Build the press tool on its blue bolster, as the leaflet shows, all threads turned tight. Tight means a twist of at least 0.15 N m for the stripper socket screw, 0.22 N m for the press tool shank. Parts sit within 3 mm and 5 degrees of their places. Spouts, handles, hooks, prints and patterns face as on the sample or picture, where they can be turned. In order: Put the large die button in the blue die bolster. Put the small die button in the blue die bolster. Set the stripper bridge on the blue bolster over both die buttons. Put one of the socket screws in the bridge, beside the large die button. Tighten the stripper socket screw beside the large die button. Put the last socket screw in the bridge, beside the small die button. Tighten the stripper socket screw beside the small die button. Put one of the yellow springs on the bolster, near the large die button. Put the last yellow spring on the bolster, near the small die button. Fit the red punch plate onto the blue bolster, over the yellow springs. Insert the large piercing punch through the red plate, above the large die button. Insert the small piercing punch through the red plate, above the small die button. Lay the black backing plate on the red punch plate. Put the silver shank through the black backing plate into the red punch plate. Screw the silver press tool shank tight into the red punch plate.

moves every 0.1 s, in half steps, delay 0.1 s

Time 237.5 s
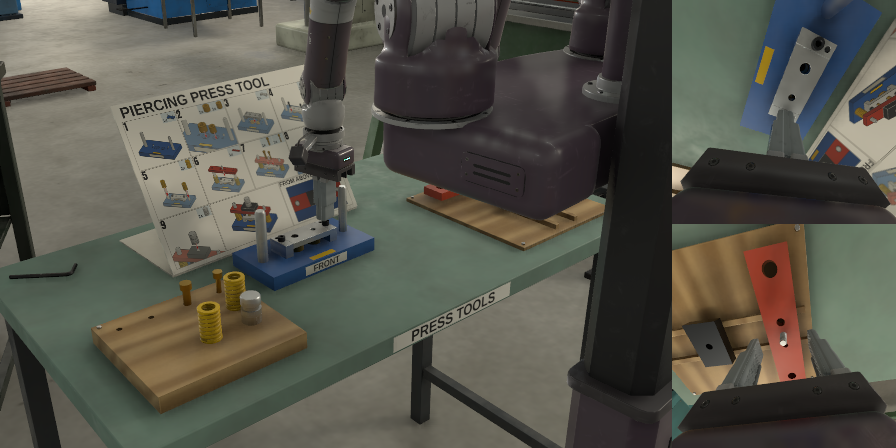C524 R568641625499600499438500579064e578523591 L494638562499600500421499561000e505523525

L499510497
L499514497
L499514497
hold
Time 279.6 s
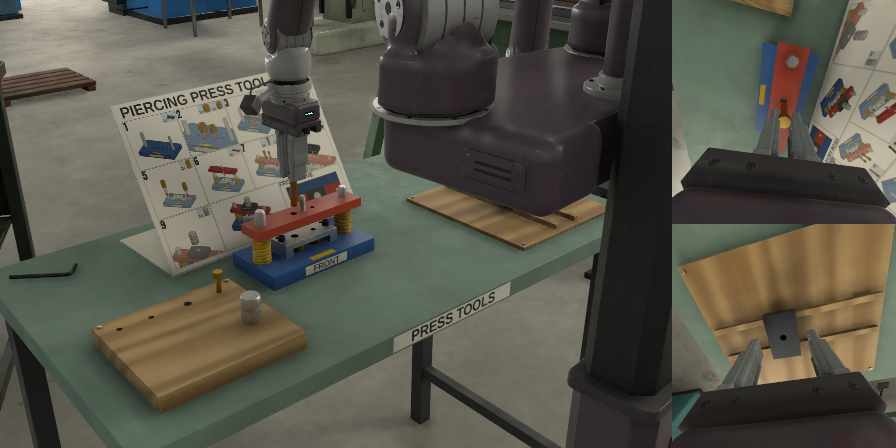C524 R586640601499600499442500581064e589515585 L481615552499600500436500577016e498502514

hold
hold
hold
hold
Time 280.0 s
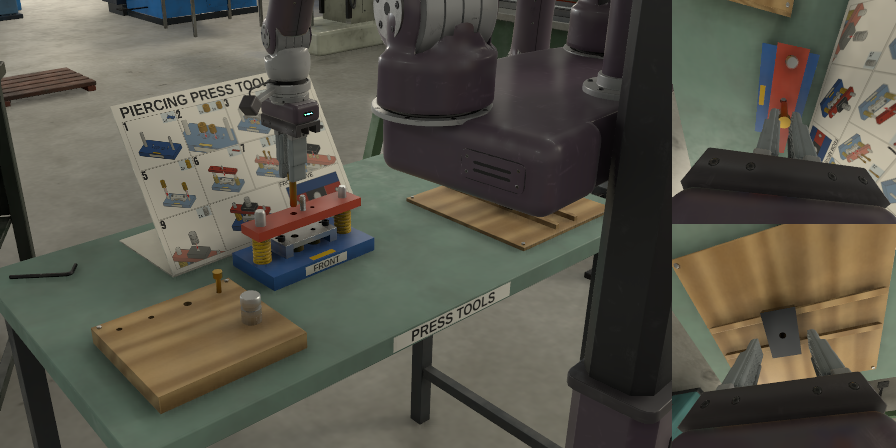C524 R587640601499600499442500581064e589515585 L481615552499600500436500577016e498502514

hold
R498498496 L498498496
R496498495
L499500495
hold
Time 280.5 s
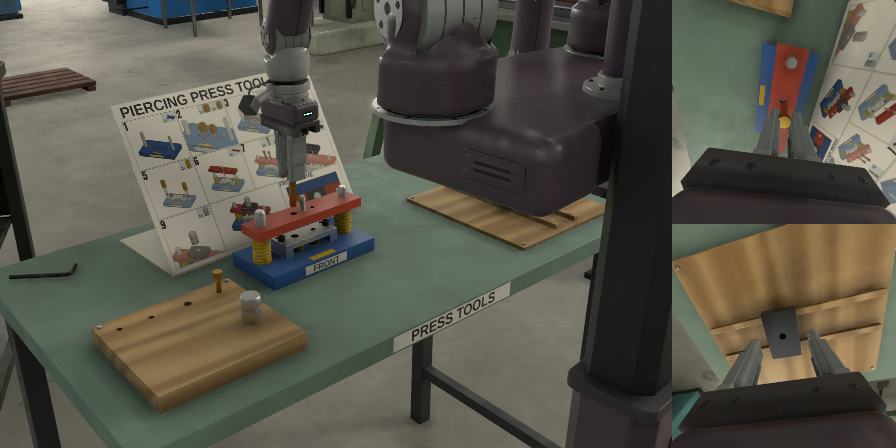C524 R586640601499600499442500582064e589515585 L481615552500600500436500577016e498502514

hold
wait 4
L500504496501500498500
L500512496502500497500
L500516496
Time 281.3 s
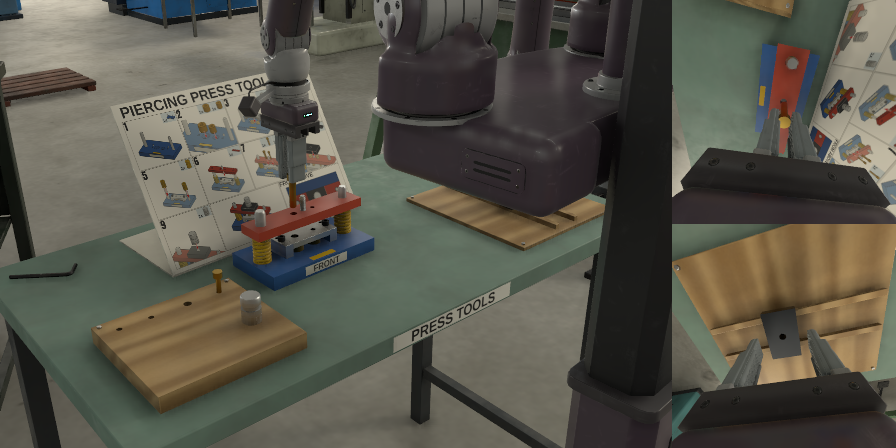C524 R586640601499600499442500582064e589515585 L481616551500600500436500577016e497503514

L500518496503500499500
L501520498
L501526498
L499536497
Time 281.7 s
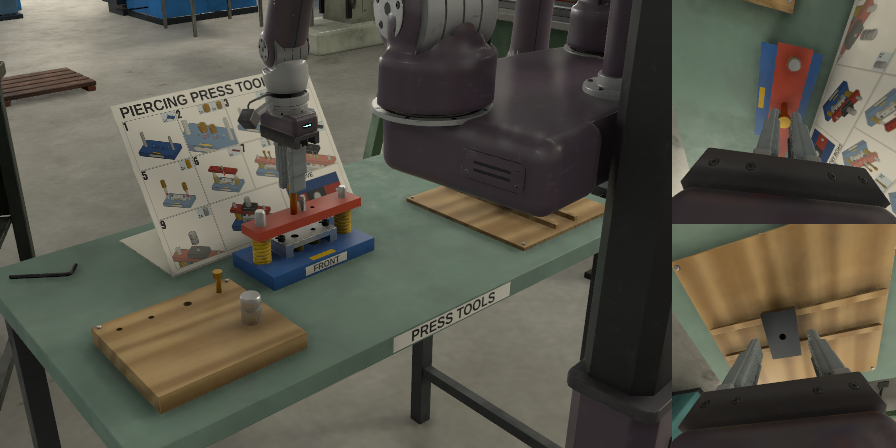C524 R586640601499600499442500582064e589515585 L481621551501600501436500577016e497507515

L499542497
L499538497
L500528496
L500514496
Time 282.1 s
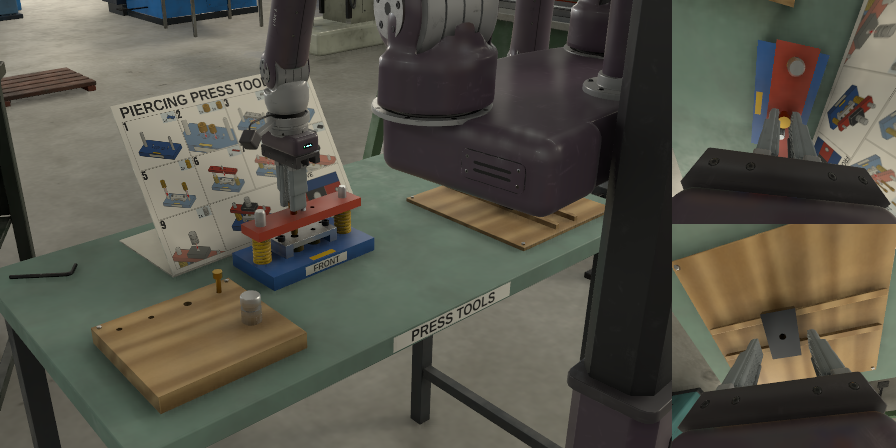C524 R586640601499600499442500582064e589515585 L481630551501600501436500577016e496513517

hold
hold
L501500498500500500510
hold
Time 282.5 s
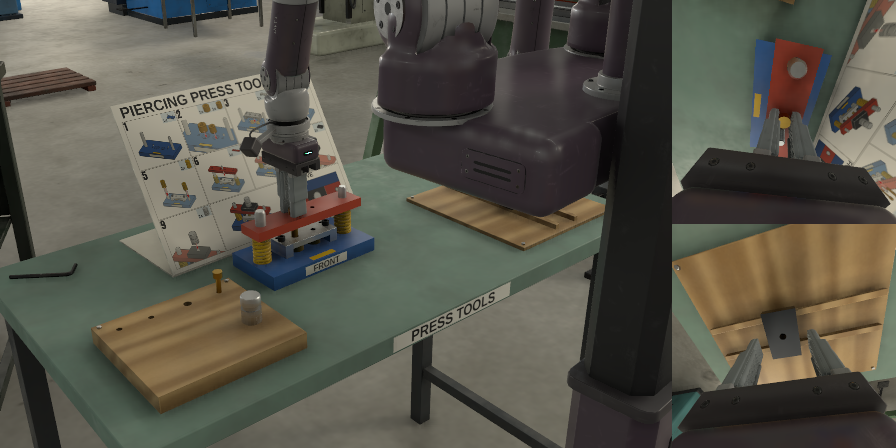C524 R586640601499600499442500582064e589515585 L481631551501600502436499577017e496514517

hold
hold
L500496496
L500486496
L499472497
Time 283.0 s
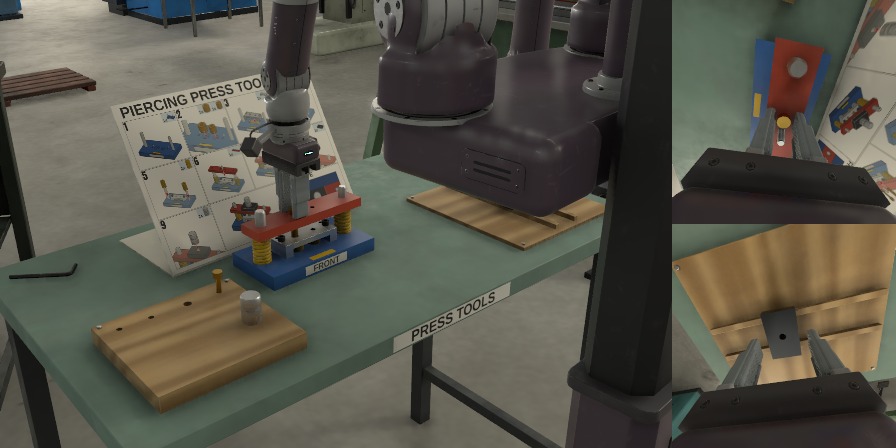C524 R586640601499600499442500582064e589515585 L481630551501600502436499577026e496513517

L499454497
L498440496
L488444481
L473458460
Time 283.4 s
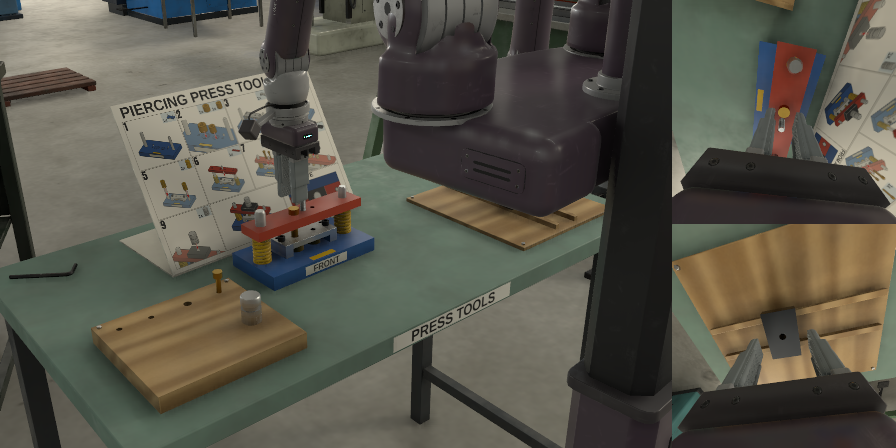C524 R586640601499600499442500582064e589515585 L480620551501600502436499577026e496504514

L454480437
L442498423497500501500
R499498497 L435512414
L436520412
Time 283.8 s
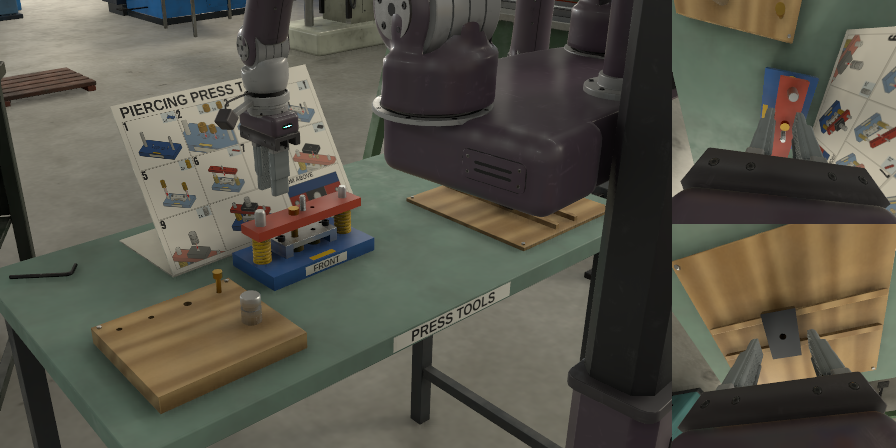C524 R586640601499600499442500582064e589515585 L470617537501600501436500577026e488500506

L436526412
L440534414
L449544429
L460552446
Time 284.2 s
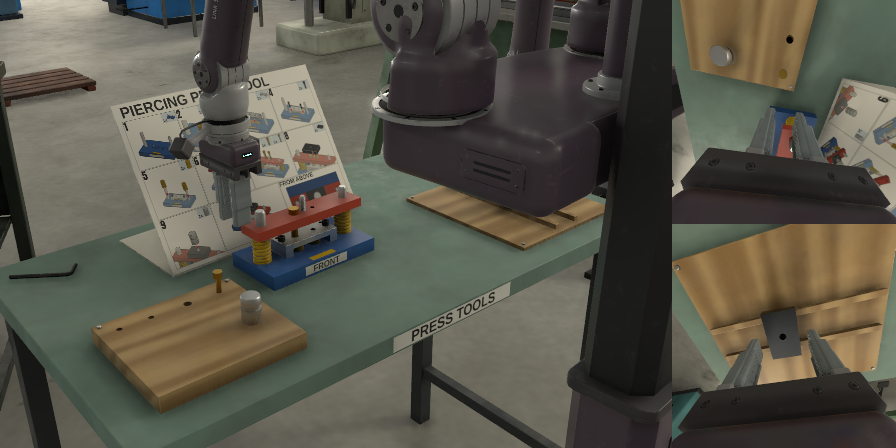C524 R586640601499600499442500582064e589515585 L457624520501600501436500577026e477505498

L477546465
L489532484
L499516495
hold
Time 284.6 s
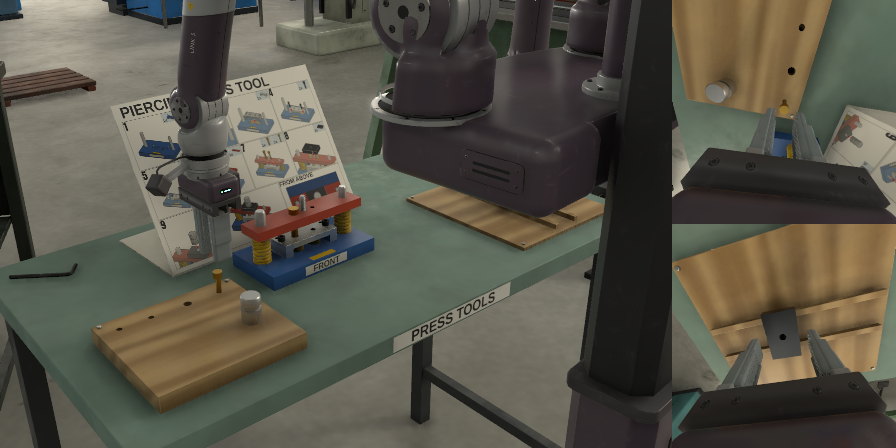C524 R586640601499600499442500582064e589515585 L453633514501600500436500577026e473511496

hold
hold
hold
hold
hold
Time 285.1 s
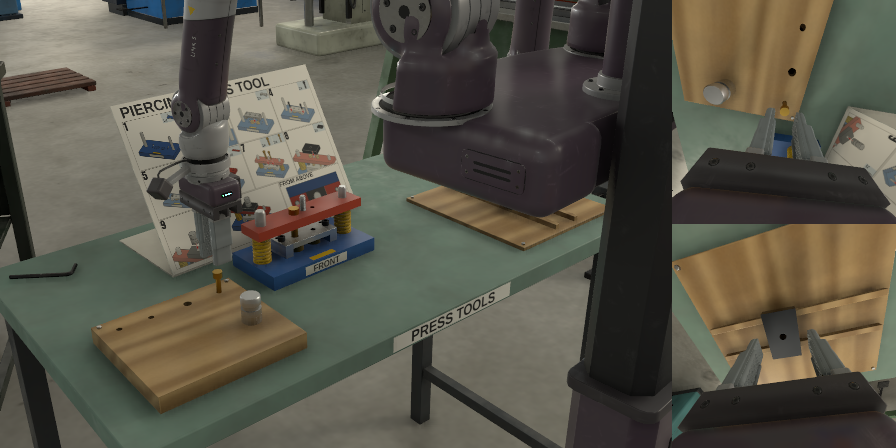C524 R586640601499600499442500582064e589515585 L453633514500600500436500577026e473511496

L498506499
L498514499
L501526498
L501530498
L501526498
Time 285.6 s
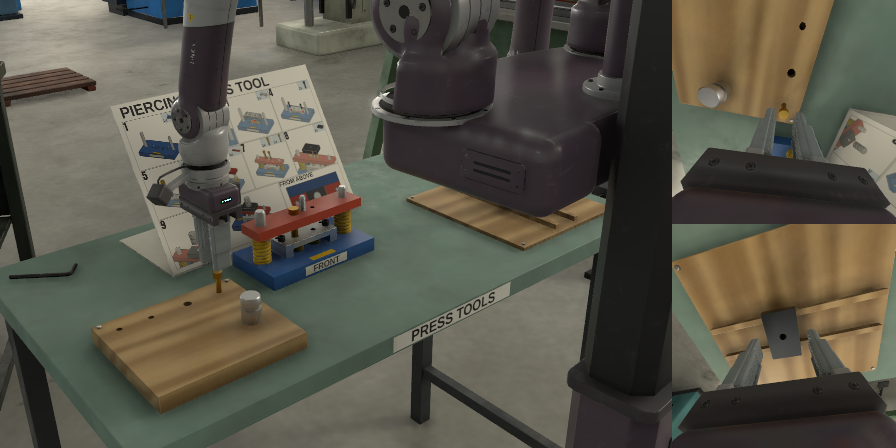C524 R586640601499600499442500582064e589515585 L452637514500600500436500577026e472516497

L499518497
hold
L501502498
L501500498500500500473
